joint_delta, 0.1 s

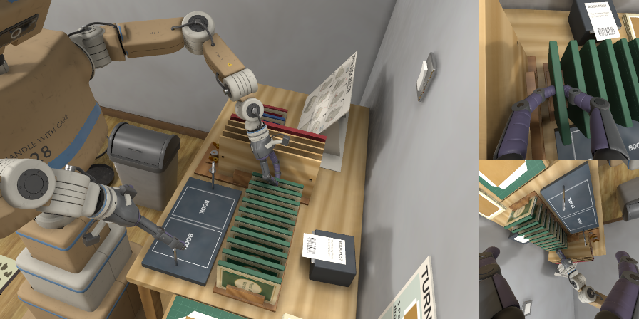R joints 128 36 -112 123 -39 5 32, 399 -76 287, 30 55 -78, -88 47 0, 126, tips 0 -97 131, 0 95 133. L joints 102 35 -122 79 -36 -1 -134, 592 276 120, 50 -20 -85, -7 -98 18, 7, tips 0 12 145, 0 -12 146. Torso joints 508. Base. Camera 680 -473 914, -19 69 -69, 94 32 6

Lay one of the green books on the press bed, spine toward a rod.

R500500500501500500500500t500500500i500501499 L508503502504494504501493t500472483i500539473
